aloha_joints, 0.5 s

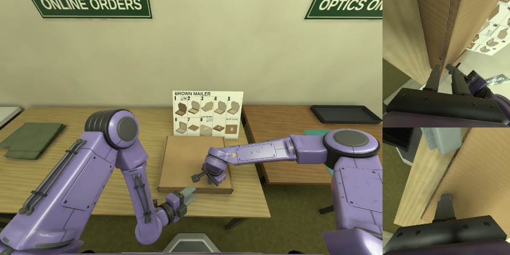R joints 92 35 62 117 57 78 -67, 382 -92 88, 0 0 -100, 78 63 0, 0. L joints 105 -10 20 135 -50 101 -126, 324 -1 104, 62 -65 -44, 57 -1 82, 30. Torso joints 827. Base. Head 0 48. Camera 128 0 742, 67 0 -74, 0 -100 0
[1.830, -0.176, 0.355, 2.348, -0.868, 1.762, -2.194, 0.32, 1.607, 0.611, 1.088, 2.047, 0.992, 1.353, -1.163, 0.00, 0.827, 0.000, 0.000, 0.000, 0.002, 0.839]

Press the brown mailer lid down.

[1.830, -0.176, 0.355, 2.348, -0.868, 1.760, -2.193, 0.32, 1.578, 0.599, 1.074, 2.024, 0.970, 1.327, -1.149, 0.00, 0.827, 0.000, 0.000, 0.001, 0.002, 0.839]
